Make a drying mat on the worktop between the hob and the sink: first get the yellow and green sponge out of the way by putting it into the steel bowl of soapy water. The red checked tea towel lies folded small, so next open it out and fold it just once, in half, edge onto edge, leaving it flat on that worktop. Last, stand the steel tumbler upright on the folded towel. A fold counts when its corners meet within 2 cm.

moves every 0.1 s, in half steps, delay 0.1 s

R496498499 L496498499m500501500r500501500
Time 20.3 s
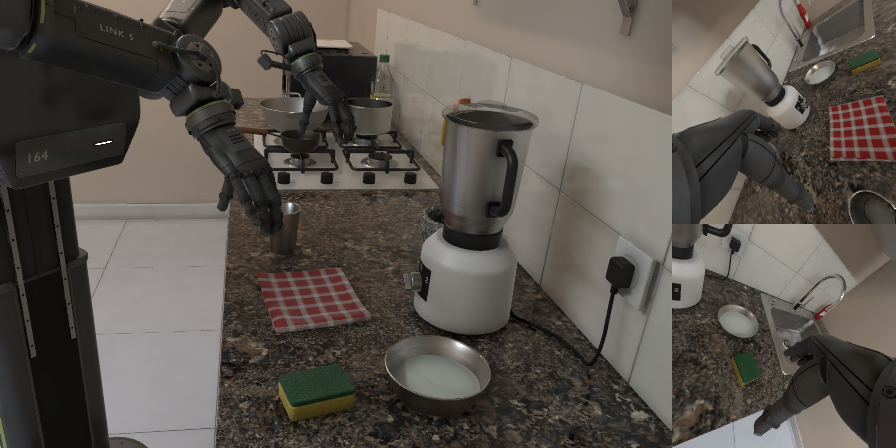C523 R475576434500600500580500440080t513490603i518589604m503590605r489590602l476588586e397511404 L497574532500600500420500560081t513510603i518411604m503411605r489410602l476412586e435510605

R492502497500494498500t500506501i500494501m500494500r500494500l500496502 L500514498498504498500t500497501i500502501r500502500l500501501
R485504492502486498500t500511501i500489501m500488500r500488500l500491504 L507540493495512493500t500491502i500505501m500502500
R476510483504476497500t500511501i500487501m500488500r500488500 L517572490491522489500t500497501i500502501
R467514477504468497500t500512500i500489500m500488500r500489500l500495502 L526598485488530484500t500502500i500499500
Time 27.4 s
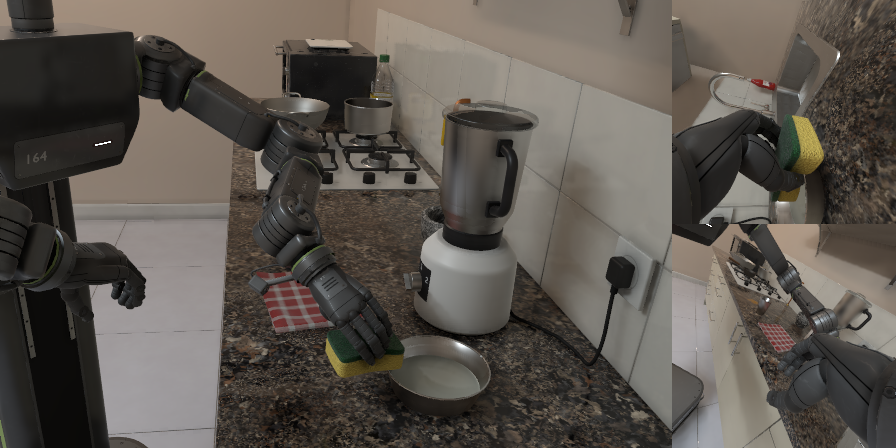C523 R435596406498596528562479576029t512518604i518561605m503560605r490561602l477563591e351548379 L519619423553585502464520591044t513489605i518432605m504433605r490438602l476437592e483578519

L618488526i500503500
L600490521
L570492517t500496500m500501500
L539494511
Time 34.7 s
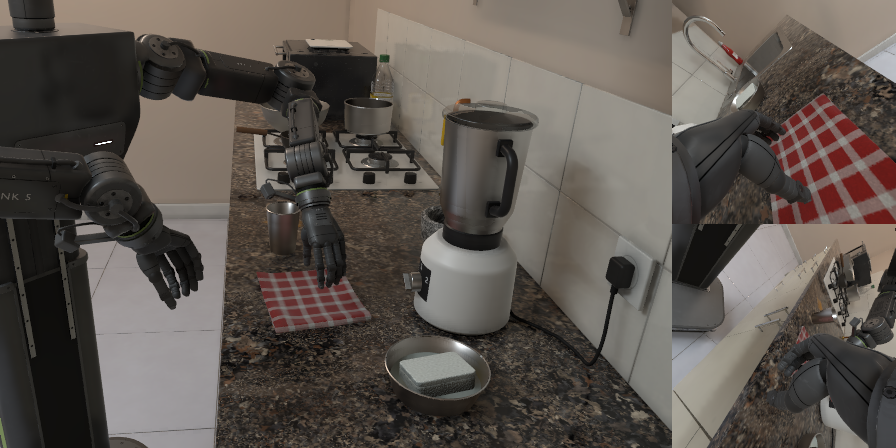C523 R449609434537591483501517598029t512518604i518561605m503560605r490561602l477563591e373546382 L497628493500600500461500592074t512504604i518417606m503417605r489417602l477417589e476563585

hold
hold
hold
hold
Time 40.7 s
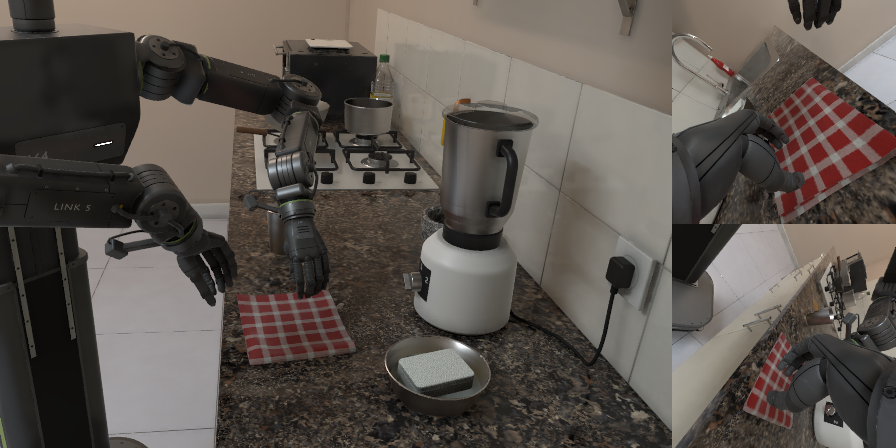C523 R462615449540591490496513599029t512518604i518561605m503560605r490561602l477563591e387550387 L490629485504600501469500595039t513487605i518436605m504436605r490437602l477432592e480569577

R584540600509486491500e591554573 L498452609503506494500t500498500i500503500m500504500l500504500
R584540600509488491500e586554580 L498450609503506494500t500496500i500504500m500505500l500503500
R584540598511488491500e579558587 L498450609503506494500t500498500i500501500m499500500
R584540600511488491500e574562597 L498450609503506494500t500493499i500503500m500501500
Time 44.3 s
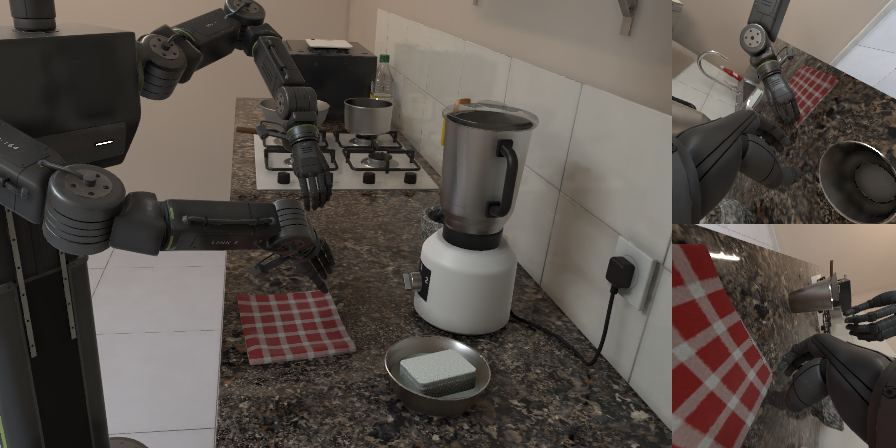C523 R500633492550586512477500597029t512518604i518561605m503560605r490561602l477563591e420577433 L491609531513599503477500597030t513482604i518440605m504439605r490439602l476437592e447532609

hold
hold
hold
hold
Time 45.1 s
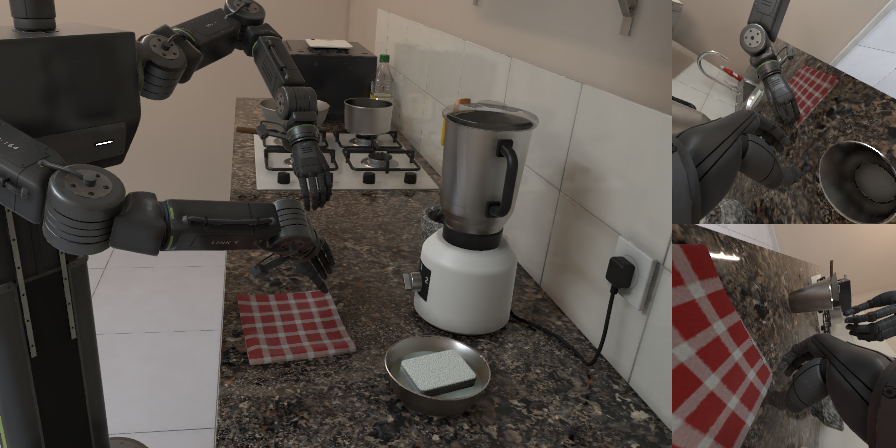C523 R500632492550586512477500597029t512518604i518561605m503560605r490561602l477563591e420577433 L491609531513599503477500597030t513482604i518440605m504439605r490439602l476437592e447532609

hold
hold
hold
hold
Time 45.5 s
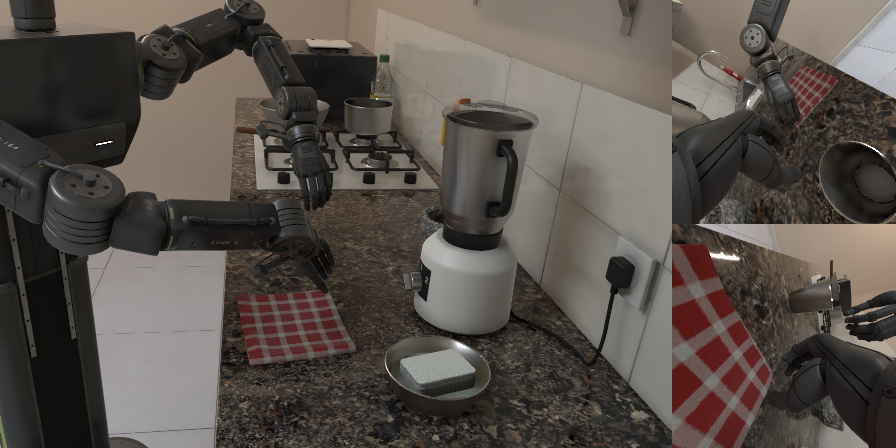C523 R500632492550586512477500597029t512518604i518561605m503560605r490561602l477563591e420577433 L491609531513599503477500597030t513482604i518440605m504439605r490439602l476437592e447532609

hold
hold
R496510501506498503500
R496522503512498504500
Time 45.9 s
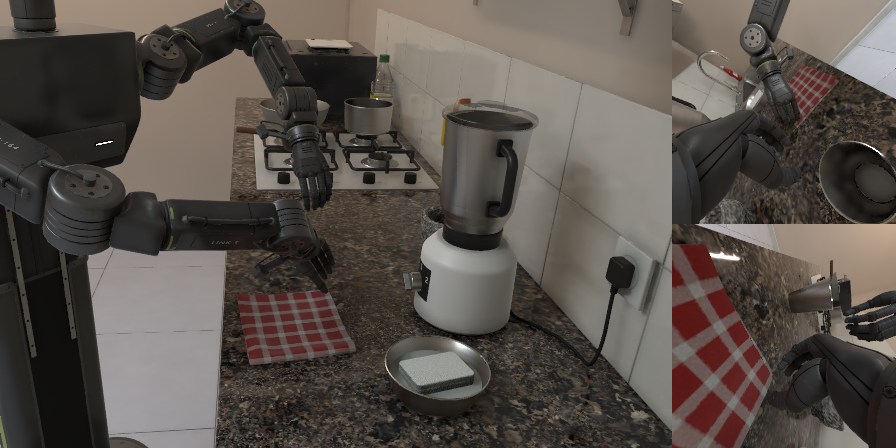C523 R500633492550586512477500597029t512518604i518561605m503560605r490561602l477563591e420577433 L491609531513599503477500597030t513482604i518440605m504439605r490439602l476437592e447532609

R497528504515498506500
R498526502514498504500
R498516502
hold
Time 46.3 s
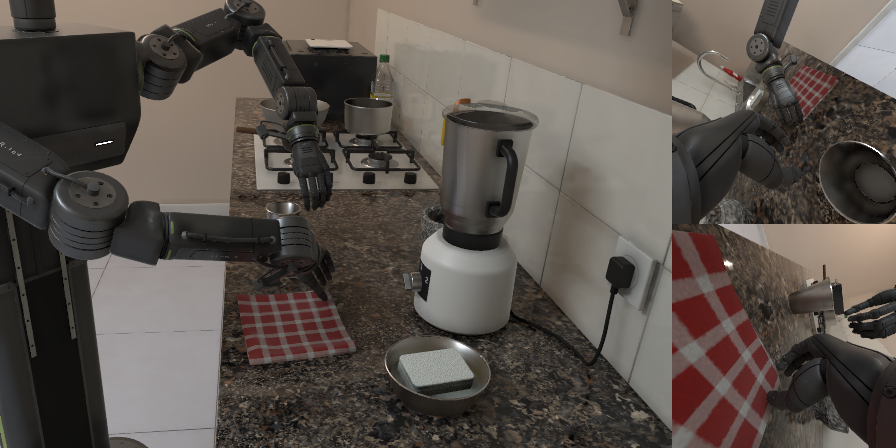C523 R500637493547586519476491597029t512518604i518561605m503560605r490561602l477563591e420581437 L491609531513599503477500597030t513482604i518440605m504439605r490439602l476437592e447532609

hold
hold
Rt503500500
hold
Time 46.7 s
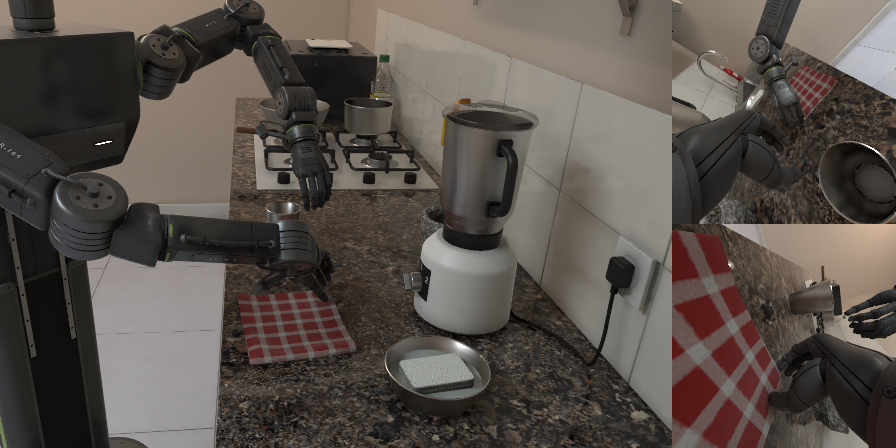C523 R500637493548586520476491597029t511518604i518561605m503560605r490561602l477563591e420582438 L491609531513599503477500597030t513482604i518440605m504439605r490439602l476437592e447532609

R496500499
R496496499t504499500
Rt504500501
Rt504500501
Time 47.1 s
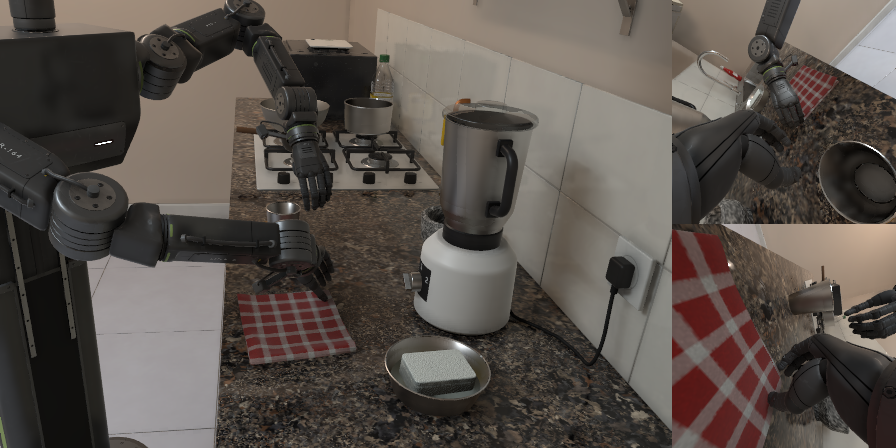C523 R500637493548586520476491597030t511518604i518561605m503560605r490561602l477563591e420582438 L491609531513599503477500597030t513482604i518440605m504439605r490439602l476437592e447532609

Rt504500501
R496498499
hold
hold
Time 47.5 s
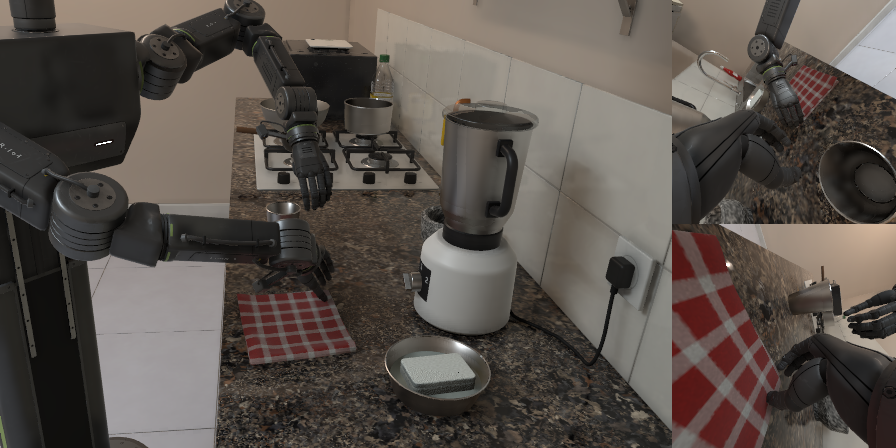C523 R500637493548586520476491597030t512518605i518561605m503560605r490561602l477563591e420582438 L491609531513599503477500597030t513482604i518440605m504439605r490439602l476437592e447532609

hold
R496502499
Rt503500499
hold
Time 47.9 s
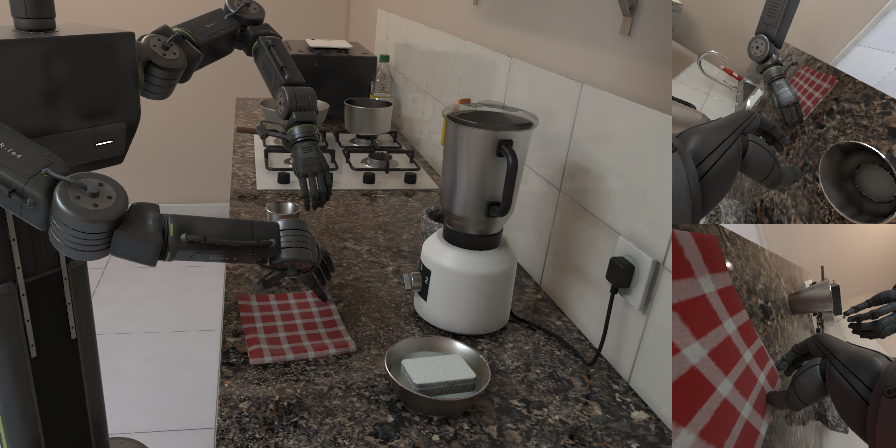C523 R500637493548586520476491597030t513518605i518561605m503560605r490561602l477563591e420582438 L491609531513599503477500597030t513482604i518440605m504439605r490439602l476437592e447532609

hold
hold
Rt502502500i500498500m500498500r500497500l500497500
Rt501507500i500493500m500492500r500491500l500491500
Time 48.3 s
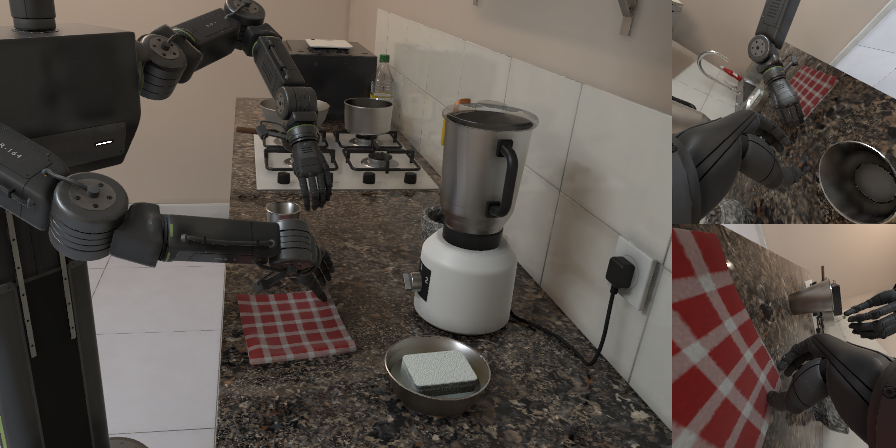C523 R500637493548586520476491597030t512518604i518561605m503560605r490561602l477563591e420582438 L491609531513599503477500597030t513482604i518440605m504439605r490439602l476437592e447532609

Rt500511500i500489500m500490500l500489500
Rt501503500i500499500m500499500r500496500l500495500
Rt502516495i500492497m500496498r500496500l500496500
R498498500t504527489i499486495m500493497r500495500l500496500
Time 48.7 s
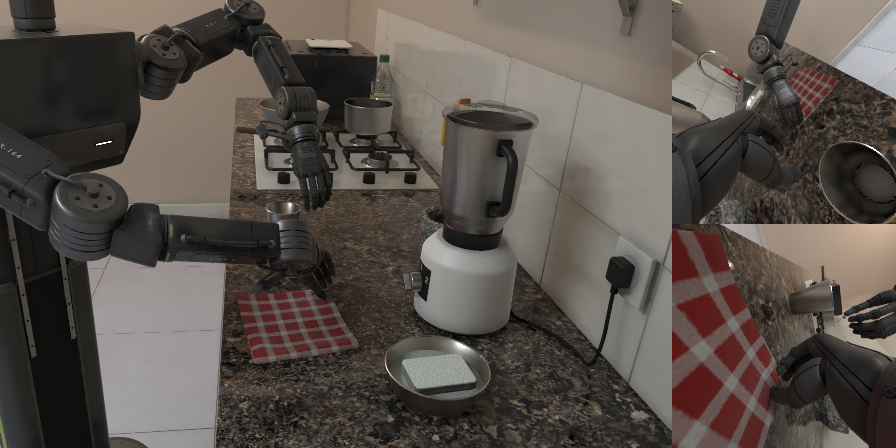C523 R500637493548586520476491597016t512525604i518554605m503554605r490553602l477553591e419582438 L491609531513599503477500597030t513482604i518440605m504439605r490439602l476437592e447532609

Rt504530485i499483493m500490496
Rt503520489i499487495
Rt503518490m501494498r500498500l500498500
Rt503516492m501495499r500498500l500498500
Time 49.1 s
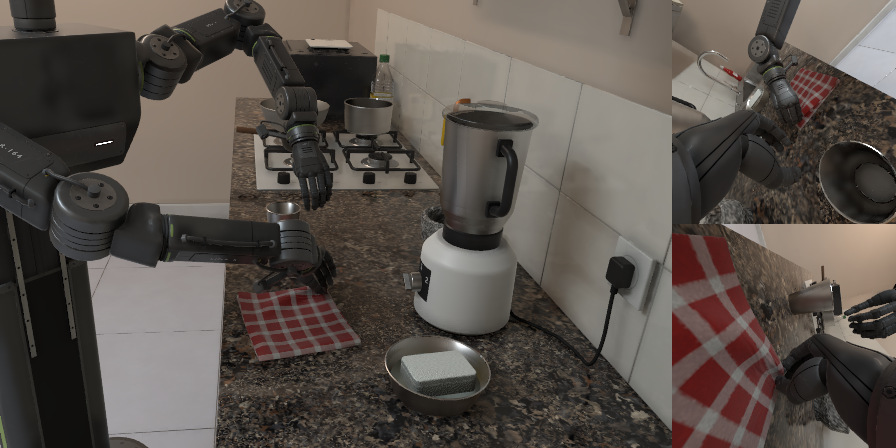C523 R500637493547586520476491597000t513539600i517549604m503548603r490548602l477550591e420582438 L491609531513599503477500597030t513482604i518440605m504439605r490439602l476437592e447532609

Rt503514493i501487495r500497500l500498500
Rt502511495i501488496l500498500
Rt501508497i500490497m500496499r500498500
Rt500505499i499492498m500498500l500498500
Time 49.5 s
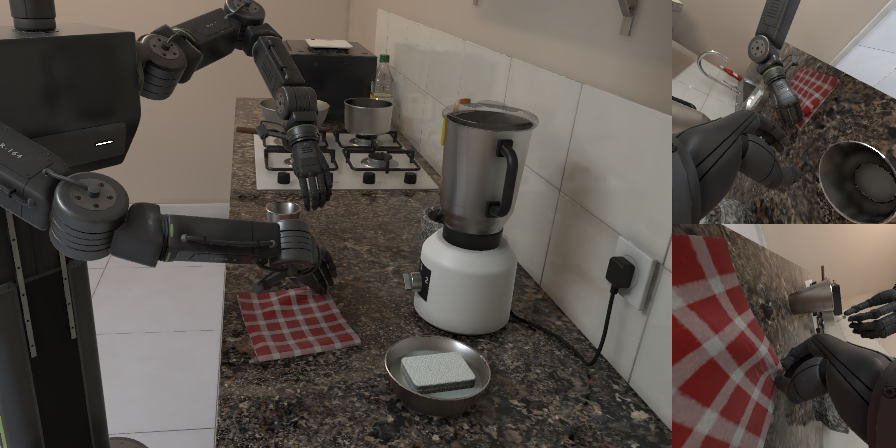C523 R500637493547586520476491597000t514539600i518549605m504546604r490545602l476547592e420582438 L491609531513599503477500597030t513482604i518440605m504439605r490439602l476437592e447532609

Rt500504499r500499500
Rt500501500i500494498m500499500r500498500
Rt500499501i500495499l500499500
Rt499497501i500496499
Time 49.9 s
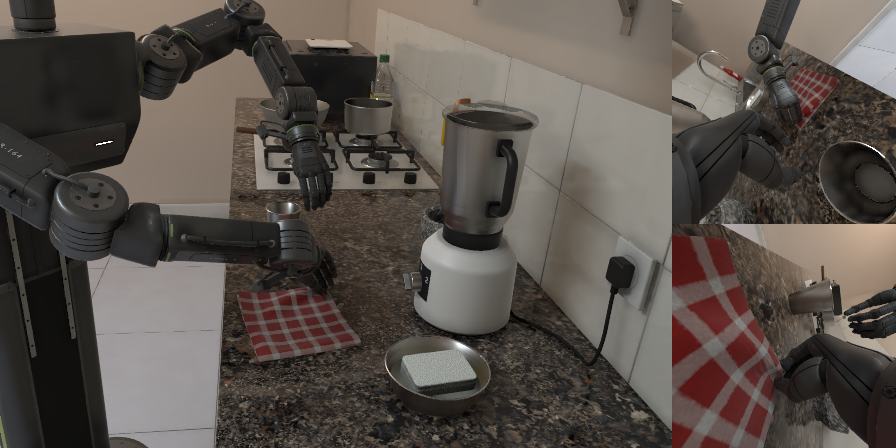C523 R500637493548586520476491597000t514537602i518549605m504546604r490543603l476545592e420582438 L491609531513599503477500597030t513482604i518440605m504439605r490439602l476437592e447532609

Rt499497501i500497499m500500501
Rt500497501l501499500
Rt500497501i500499500
hold
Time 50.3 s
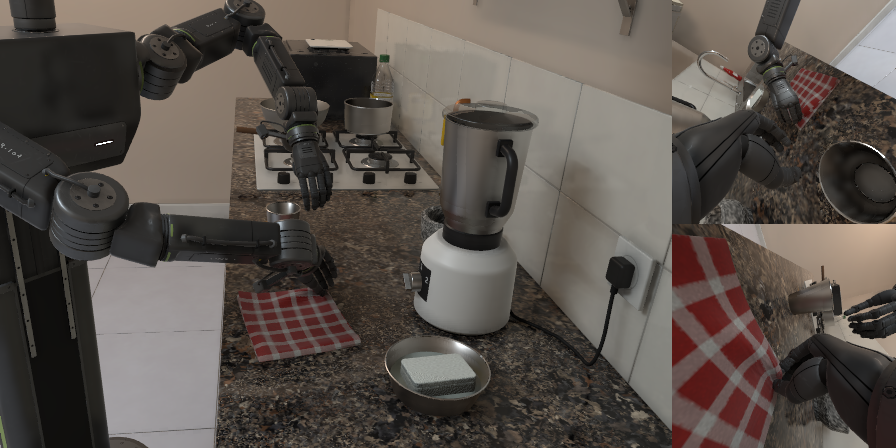C523 R500637493548586520476491597000t513534603i518548605m504546605r490543602l477544592e420582438 L491609531513599503477500597030t513482604i518440605m504439605r490439602l476437592e447532609

hold
Rt500499501r500499500
hold
hold
